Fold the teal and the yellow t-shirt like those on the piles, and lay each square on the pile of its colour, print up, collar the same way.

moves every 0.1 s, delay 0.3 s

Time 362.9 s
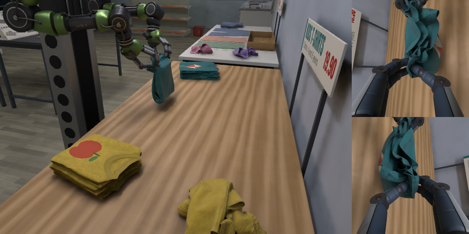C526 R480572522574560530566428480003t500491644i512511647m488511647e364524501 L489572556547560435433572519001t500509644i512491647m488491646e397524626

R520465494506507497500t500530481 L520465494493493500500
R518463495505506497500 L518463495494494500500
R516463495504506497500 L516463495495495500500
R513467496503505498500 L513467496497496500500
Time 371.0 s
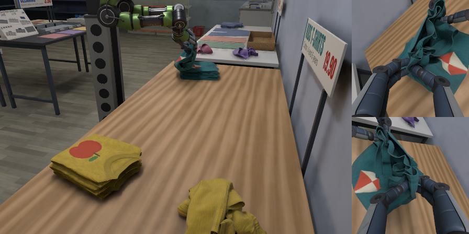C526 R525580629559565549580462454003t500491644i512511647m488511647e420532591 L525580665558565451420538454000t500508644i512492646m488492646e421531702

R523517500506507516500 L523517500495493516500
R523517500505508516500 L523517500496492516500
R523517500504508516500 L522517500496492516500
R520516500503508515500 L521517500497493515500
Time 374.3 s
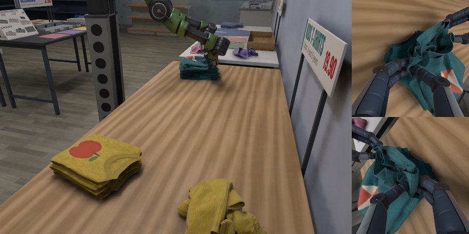C526 R551601629510576564564544438003t500491644i512510647m488511647e481524588 L550601666510576436436456437000t500508644i512493646m488493646e479528705

hold
hold
hold
R498499499 L498499500
hold
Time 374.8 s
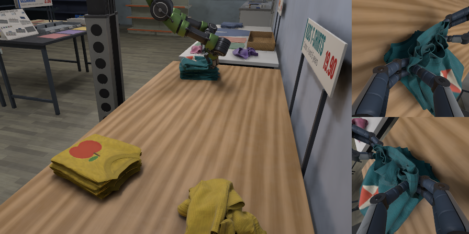C526 R551601629509576564564545438003t500491644i512510647m488511647e482524588 L551601666509576436436455437000t500508644i512493646m488493646e480527705

hold
hold
hold
R499499500
Rt500527483i500476487m500476487 Lt500473483i500522488m500520489
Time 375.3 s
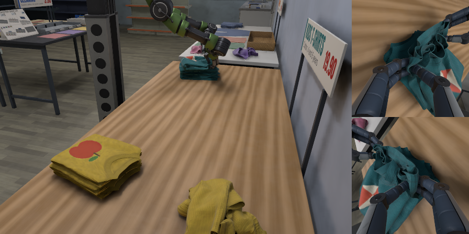C526 R550601628509576564564545438003t500491644i512510647m488511647e481524588 L550601666509576436436455437000t500508644i512493646m488493646e479527705

R499498500t500513493i500489494m500489494 L499498501t500488493i500508495m500507495
Rt500494500i500505499m500505499 Lt500507500i500492500m500492500
Rt500488501i500511500m500510500 Lt500514501i500487501m500486501
Rt500486502i500511501m500511501 Lt500515502i500487501m500485502
Ri500508501 Lm500491501
R500499499t500497500i500503500m500503500 L500499500t500503500i500497500m500497500
R501499497 L502499502
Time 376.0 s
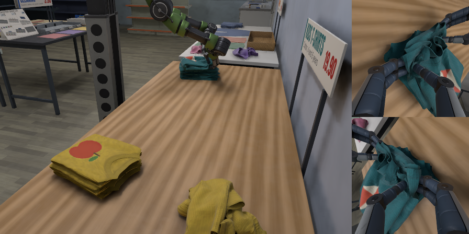C526 R550601628509576564564545438021t500480645i512519646m488519646e481524588 L550601666509576436436455437021t500520645i512482647m488482646e479528705

R504499495499500500500i500499500m500499500 L504499505t500499500
R505499493t500501500 L506499507t500498500i500502500m500502500
R506499492t500502500i500498500m500498500 L506500508501500500500t500495499i500505499m500504499
R506499491499500500500t500505499i500496499m500495499 L507499509t500500501i500501500m500500501
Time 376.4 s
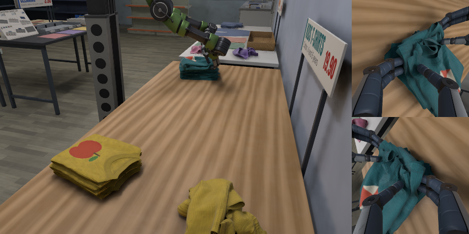C526 R551601628509576564564545438027t500477645i512522647m488521647e482523588 L551601667509576436436455437027t500523645i512478647m488479646e480527706

R507498490t500500501i500500499m500501500 L507499509502500499500i500499500m500499500
R507499489498501500500i500501500m500501500 L507498510
R508498488m500502500 L507499511502499499500t500501500m500499500
R508498487498502499500t500499500 L509498512502498499500
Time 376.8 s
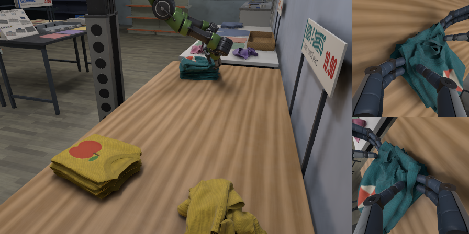C526 R553601625509577563564544437022t500480645i512519646m488519646e485522586 L554601670509577437436456437024t500521646i512480646m488480647e483526707

R508498487498502499500 L509499513502497499500
R507499487498503499500 L508498513502497499500
R507496487497504499500 L506497514503496500500
R506493485496506499500 L506493515503495499500
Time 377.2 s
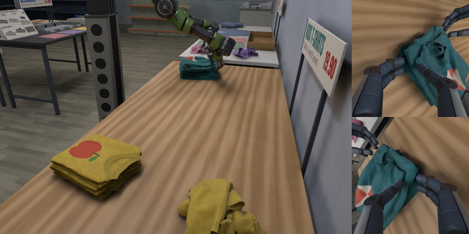C526 R556601621511578562563543435026t500478646i512521646m488521646e488520585 L557601674511578438437458435026t500522646i512479646m488479647e485525708

R505487485495507499500 L505487515505493499500
R503480486494510499500 L503480514506490499500
R500474490494512500500 L501474511507488500500
R496470494493514501500 L496470506507486501500
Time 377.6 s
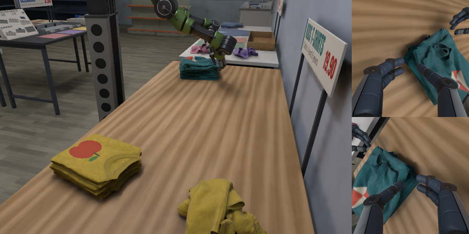C526 R559599616515580558560539430026t500478646i512521646m488521646e485521584 L559599678515580442440461430026t500522646i512479646m488479647e484525709

R491469499493514502500 L492469501507486501500
R487469503494514502500 L487469497506485502500
R486472504495513502500 L485471496505487502500
R486476504496511501500 L486475495503489502500
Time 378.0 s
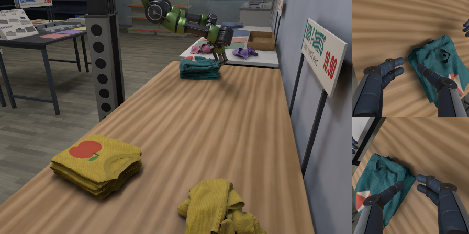C526 R559591613522585549549534419026t500478646i512521646m488521646e473528586 L559591682522585451451466419026t500522646i512479646m488479647e472530707

R489482503498508501500 L489482496502492501500
R493490502
R497496501500502500500
hold
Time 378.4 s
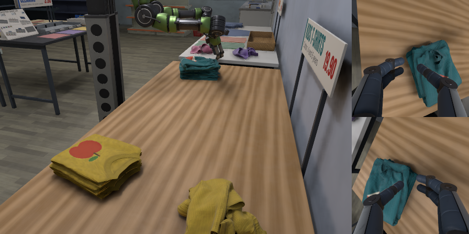C526 R555582614526587541537530412026t500478646i512521646m488521646e462531588 L555582680526587459463470412026t500522646i512479646m488479647e462533705

hold
hold
R498501504500501502500t500505500i500496500m500496500 L497501496500499501500t500495500i500504500m500504500
R497503509500502504500t500506500i500490500m500490500 L497504491500498503500i500510500m500505500
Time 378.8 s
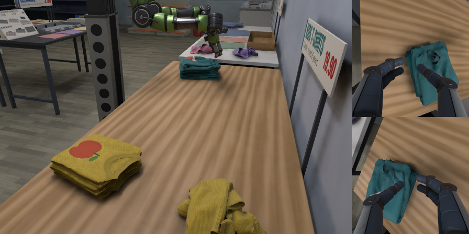C526 R555582614527588540535530411026t500478646i512521646m488521646e460532588 L555582680527588460465470411026t500522646i512479646m488479647e460533704

R497507517501504506500t500506500i500495500m500496500 L495508484499496506500t500494500i500505500m500505500
R497510522501505508500t500506500i500495500m500495500 L495511479499495509500t500494500i500505500m500505500
R497513526502506510500t500504498i500498499m500498499 L494512475499494511500t500495500i500503500m500505500
R497513526502507511500t500511495i500491497m500491497 L494513474499493512500t500497499i500502499m500502499
